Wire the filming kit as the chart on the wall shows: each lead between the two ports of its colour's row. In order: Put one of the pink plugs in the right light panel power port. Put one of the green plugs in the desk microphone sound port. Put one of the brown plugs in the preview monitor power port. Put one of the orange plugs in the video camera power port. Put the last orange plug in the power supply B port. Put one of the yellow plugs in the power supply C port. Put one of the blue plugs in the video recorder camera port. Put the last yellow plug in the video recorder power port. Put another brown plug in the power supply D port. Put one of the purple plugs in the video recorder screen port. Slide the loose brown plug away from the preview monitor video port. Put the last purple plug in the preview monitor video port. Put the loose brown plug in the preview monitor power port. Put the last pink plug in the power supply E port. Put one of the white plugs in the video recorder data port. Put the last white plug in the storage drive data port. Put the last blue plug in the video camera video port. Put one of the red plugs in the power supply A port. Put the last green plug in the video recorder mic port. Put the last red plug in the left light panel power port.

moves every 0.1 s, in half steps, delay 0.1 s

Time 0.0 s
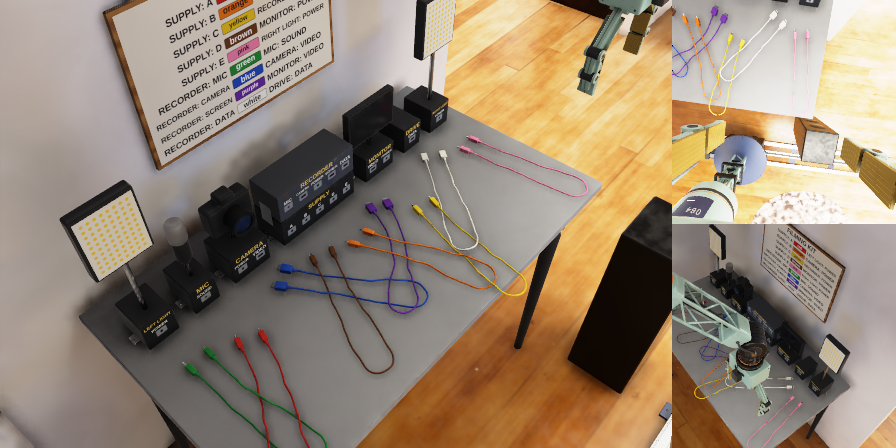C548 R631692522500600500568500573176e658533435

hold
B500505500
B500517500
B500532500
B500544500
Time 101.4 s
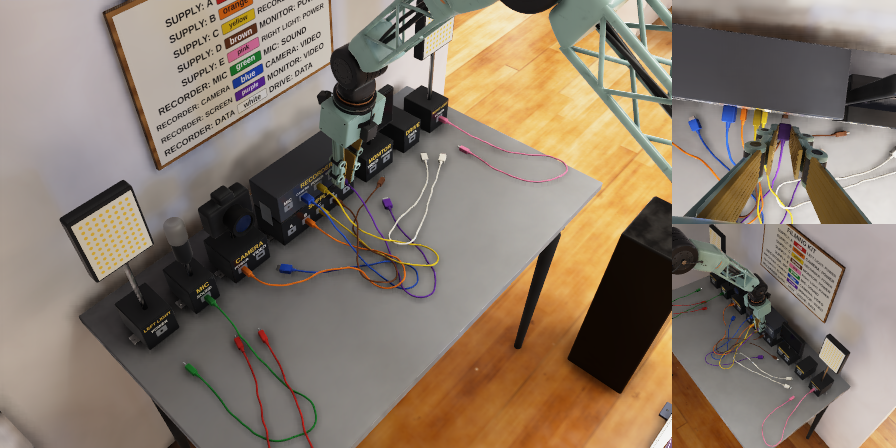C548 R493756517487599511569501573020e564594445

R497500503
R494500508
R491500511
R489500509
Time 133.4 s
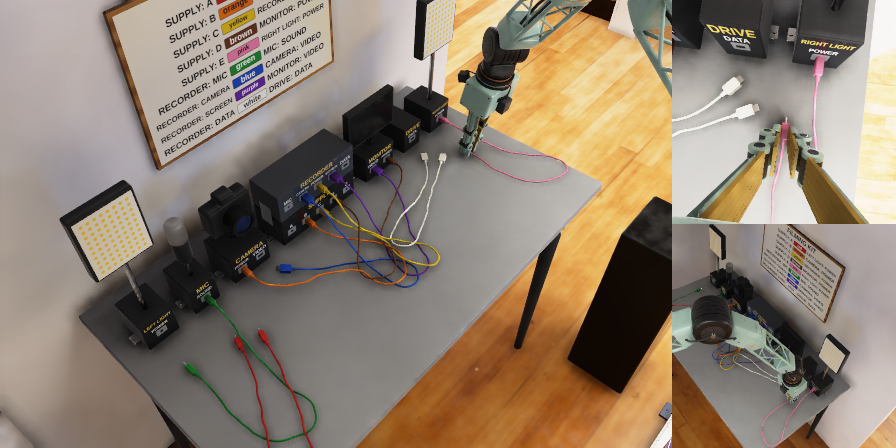C548 R577784574487598512569500572012e613615487

hold
hold
R494478495
R483458489
R458456469496500502500
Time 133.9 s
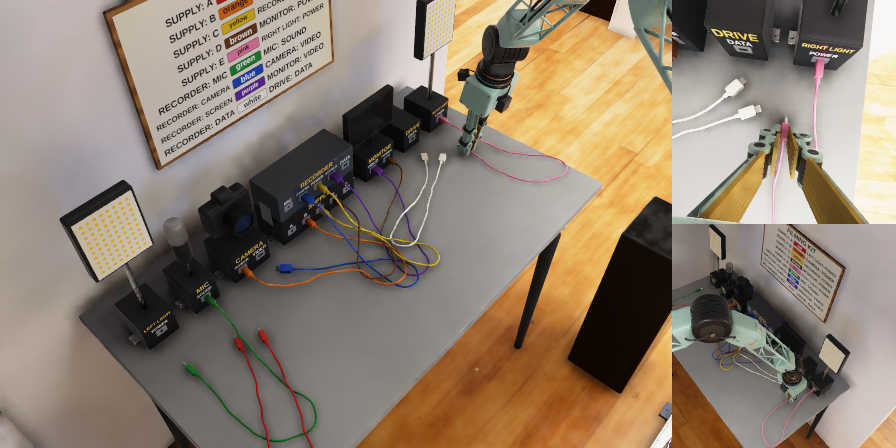C548 R576781573487598512569500572012e613613487

R430474453493500505500
R414484440492498506500
R413486436492498506500
R413488439491500508500
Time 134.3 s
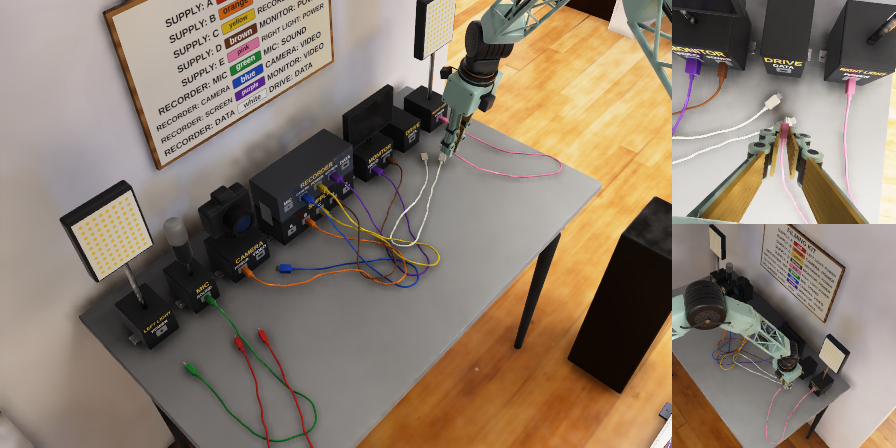C548 R560775563484598509569504573012e606607481

R413488439491500508500
R413488439491498508500
R411488440491498508500
R411488441491500508500
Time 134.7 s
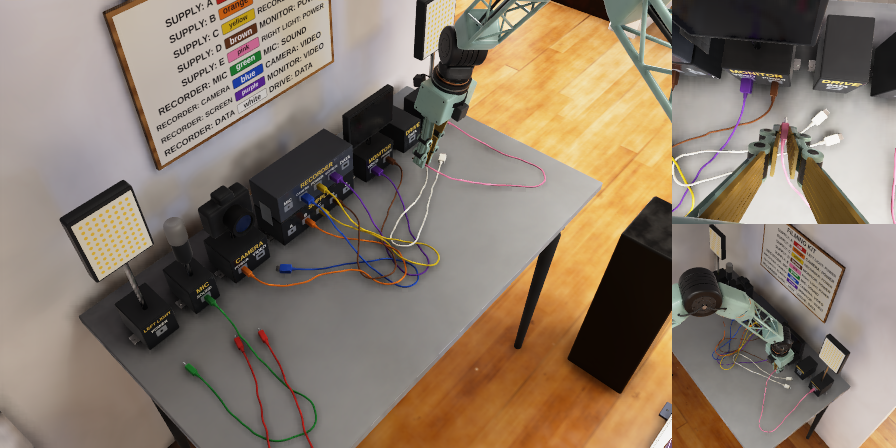C548 R541772549480598504568511572012e596604475

R411488438492500509500
R411488438492498509500
R413488439492498509500
R413490442491500508500
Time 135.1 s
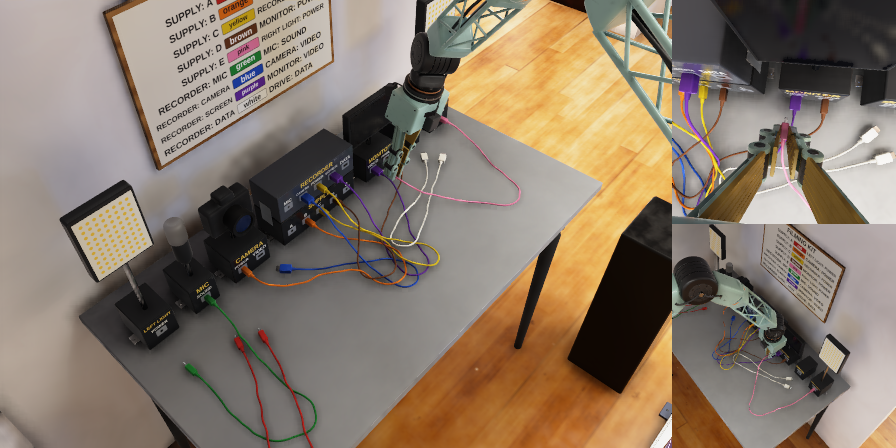C548 R519770534475597499567518572012e584602466

R418494446492500509500
R435514466494500508500
R452532485495500506500
R470544501
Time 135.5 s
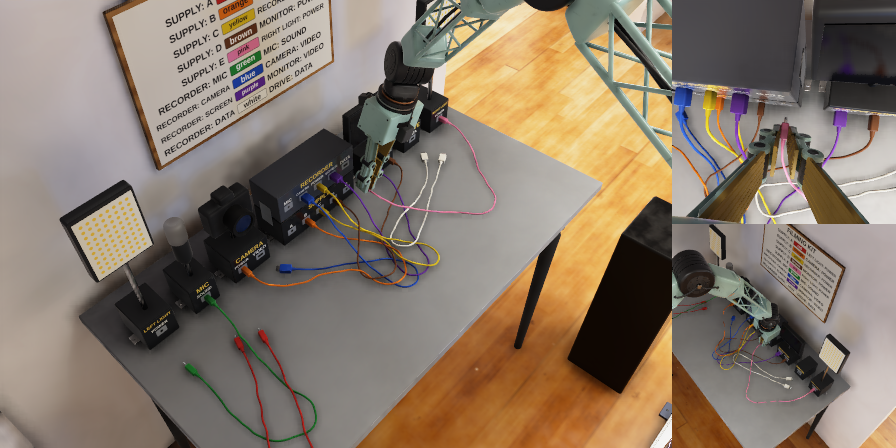C548 R506771526473596495567522571012e577603463

R484540507
R495522506
R499508504
hold
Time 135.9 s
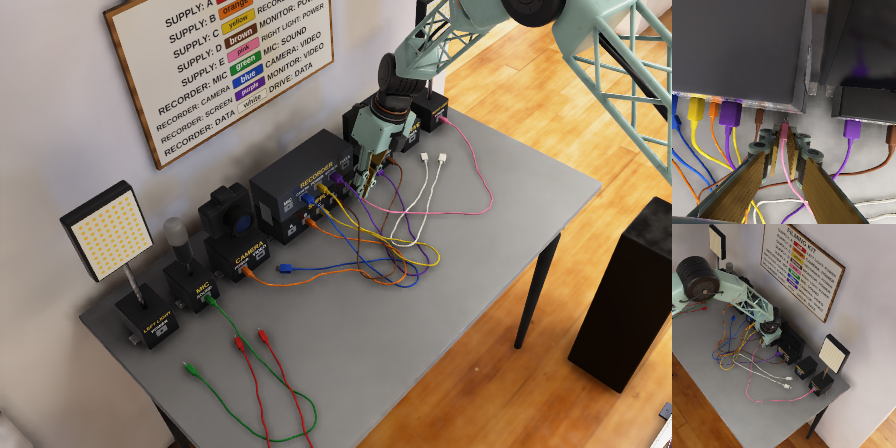C548 R503778527471596494566525571012e574611466

hold
R495500503
R491500508
R488500511
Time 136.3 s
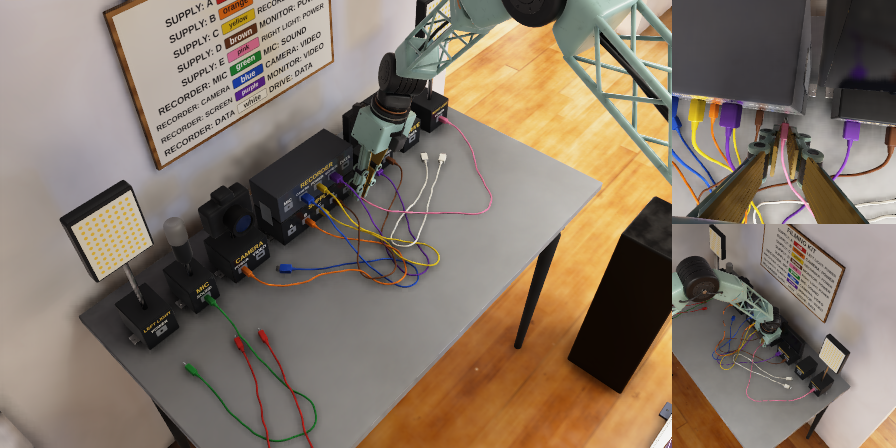C548 R502777527471596494566524571012e574611466

R488500511
hold
hold
R497500503
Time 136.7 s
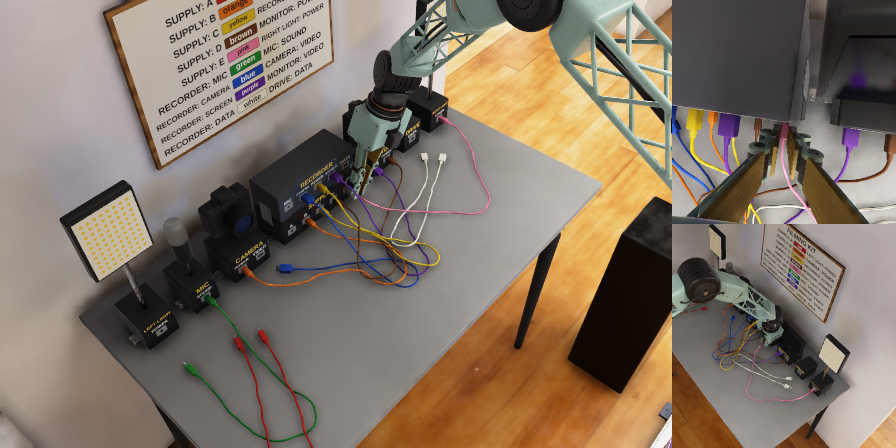C548 R500777529472596494566524571012e573613466

hold
hold
R492500506
R485500511
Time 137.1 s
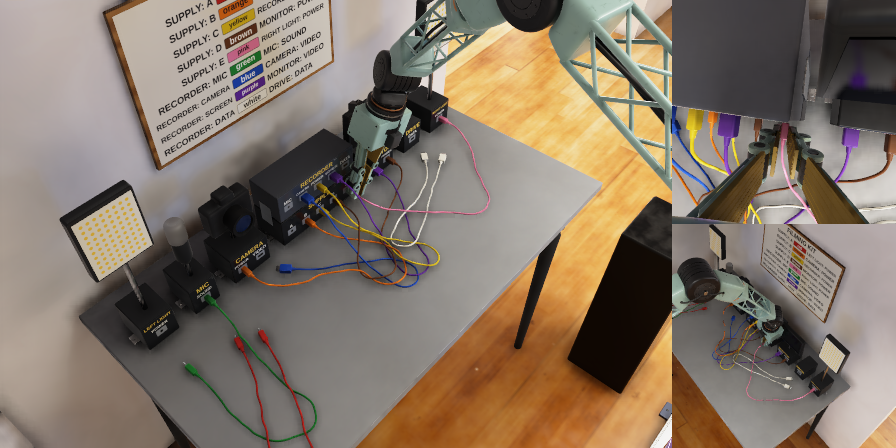C548 R500777529472596494566524571012e573613466

R484500513
R486500514
R489500509
R491502508
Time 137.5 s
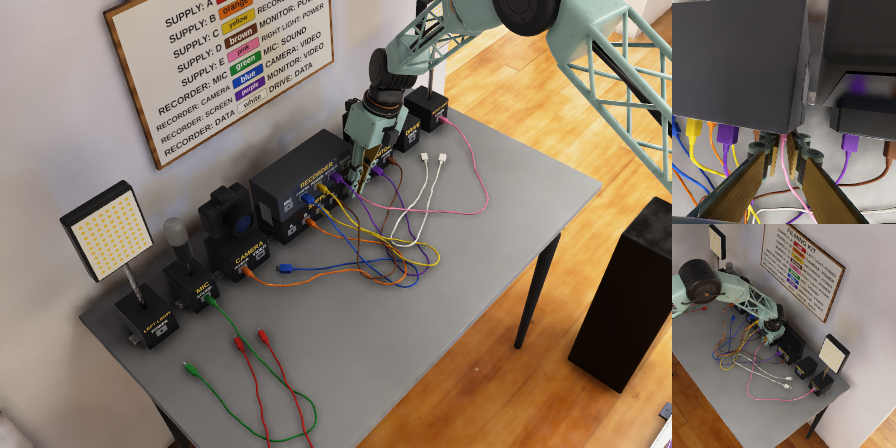C548 R499777530473596493566524571012e573615467

R493500505
R499500502
R500500500
R501500498
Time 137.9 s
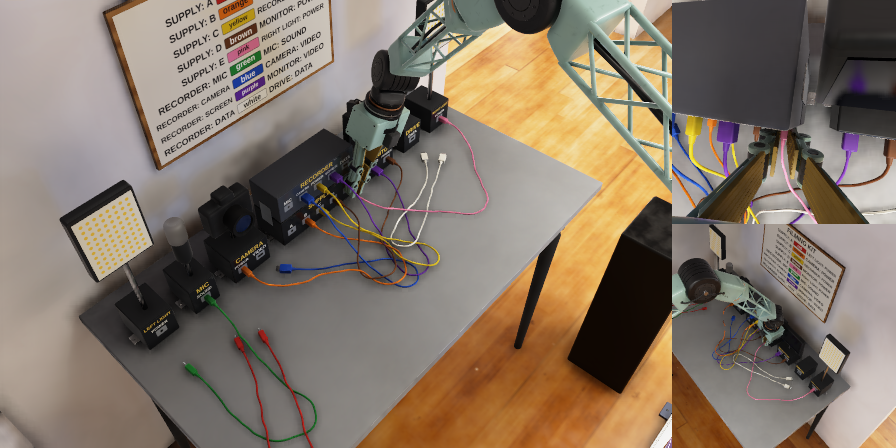C548 R499778530471595495566524571012e573614466

hold
hold
R500500497500500500516
hold
